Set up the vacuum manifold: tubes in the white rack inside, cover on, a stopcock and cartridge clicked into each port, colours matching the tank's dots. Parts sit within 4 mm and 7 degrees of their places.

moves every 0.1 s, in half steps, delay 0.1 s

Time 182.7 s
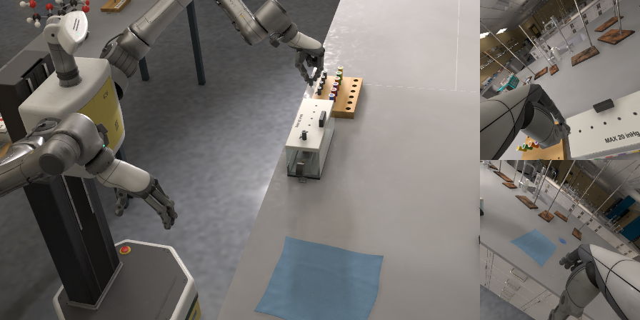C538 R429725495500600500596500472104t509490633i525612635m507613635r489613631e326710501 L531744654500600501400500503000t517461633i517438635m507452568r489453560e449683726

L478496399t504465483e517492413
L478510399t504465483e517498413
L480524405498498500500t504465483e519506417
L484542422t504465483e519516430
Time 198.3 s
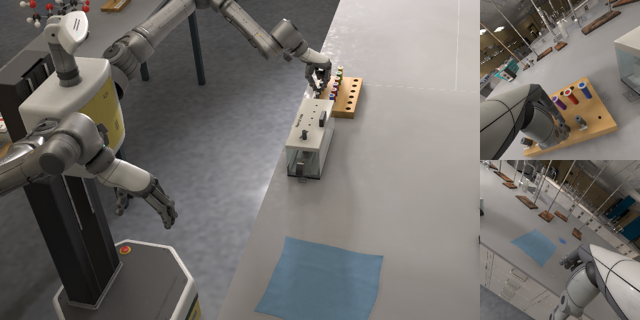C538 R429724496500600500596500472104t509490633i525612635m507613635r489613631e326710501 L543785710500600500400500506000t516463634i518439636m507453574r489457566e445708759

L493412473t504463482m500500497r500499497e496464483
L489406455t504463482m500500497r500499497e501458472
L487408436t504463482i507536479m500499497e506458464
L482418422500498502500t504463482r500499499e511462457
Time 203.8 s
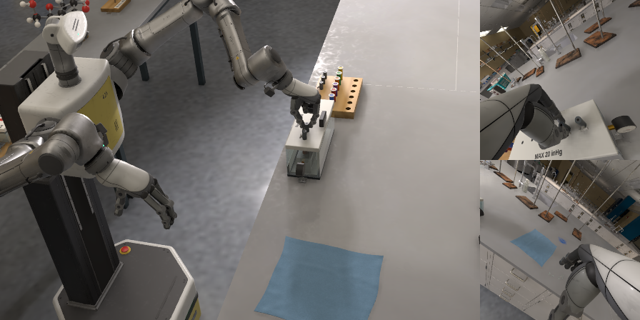C538 R428724496500600500596500472104t509490633i525612635m507613635r489613631e326710501 L526764624500600499400500501000t517462634i518440635m507451568r489453560e459691703

L498516504t504464482
L498512504t504464482
L498506504t504464482
L498504504t504464482
Lt504464482
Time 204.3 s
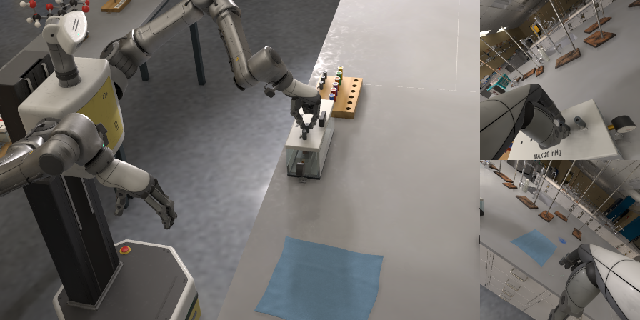C538 R428725495500600500596500472104t509490633i525612635m507613635r489613631e326710501 L526764624500600500400500501000t517462633i518440635m507451568r489453560e459691703

Lt504464482
Lt504464482
Lt504464482
Lt504464482
Lt504464482
L498502504t502481493i503520492
L498500504t500501500i500501500
L498498504i500499500
hold
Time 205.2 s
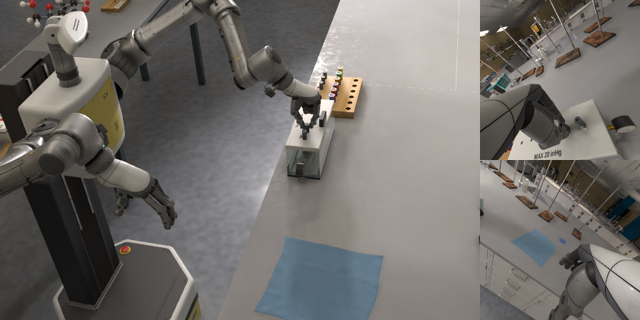C538 R428725495500600500596500472104t509490633i525612635m507613635r489613631e326710501 L526764624500600500400500501003t516463634i517438636m507451568r489453560e459691703

Lt500500499i500500499
Li500500499
Lt500504500i500496500m500500501
Lt499507501i499492500m500499504r500502505
L500488504t499506501m500502507r500501505
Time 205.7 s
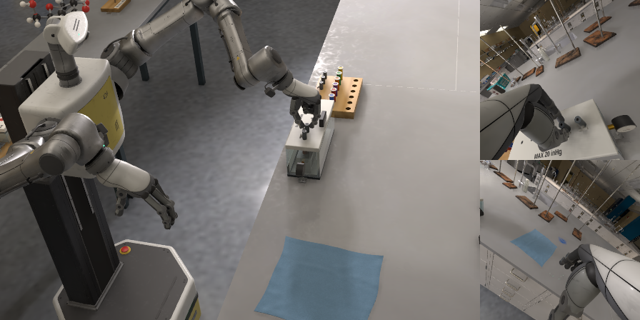C538 R428724495500600500596500472104t509490633i525612635m507613635r489613631e326710501 L526764624500600500400500500005t516465633i517436635m507451568r489453560e459691703

L500470504t500502501i499496500m500504506r500501506
L500448516m499501506r500501506
L504432539i500501500m499500506e484474522
L509432565t500499500m499499504r500502504e480474542
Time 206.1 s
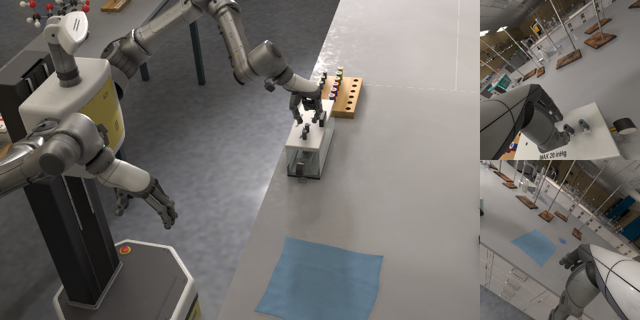C538 R429725495500600500596500472104t509490633i525612635m507613635r489613631e326710501 L526757626500600500400500500012t515470634i516429636m507454576r489455568e456687707

L513446586500502500500
L516464600m500500501
L519480609500502500500
L519496609e484508575
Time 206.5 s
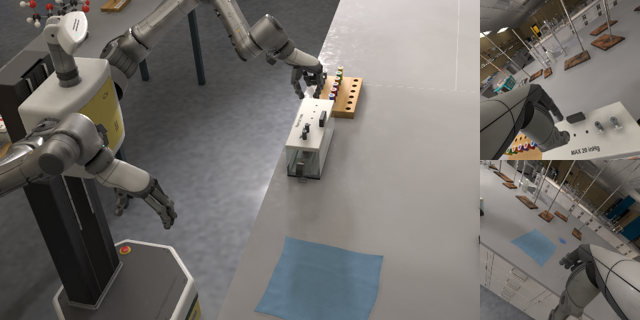C538 R428724496500600500596500472104t509490633i525612635m507613635r489613631e326710501 L529746645500600500400500501011t515469634i517430636m507453579r489457571e452686723

L517506608502502500500e485512571
L517514606502502500500e485518569
L517524606500502500500e487526567
L517534604500502500500e485528563
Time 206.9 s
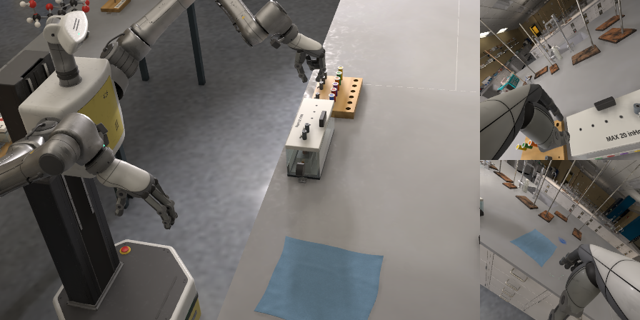C538 R428724495500600500596500472104t509490633i525612635m507613635r489613631e326710501 L533748664500600500400500503011t515469634i517430636m507453580r489457571e449688735

L516542600500502500500e488530557
L516550594500502500500e491534551
L515560590e493536546
L512572578e496538538
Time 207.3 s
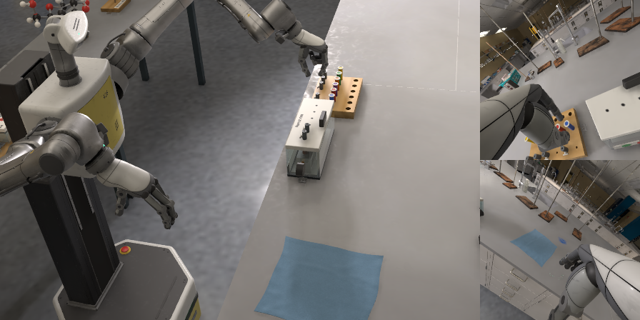C538 R428724496500600500596500472104t509490633i525612635m507613635r489613631e326710501 L537758688500600500400500505011t515469634i517430636m507453580r489457571e445696751

L509582567500502500500e501540530
L507586551e506538521
L502586534e513536511
L500572516
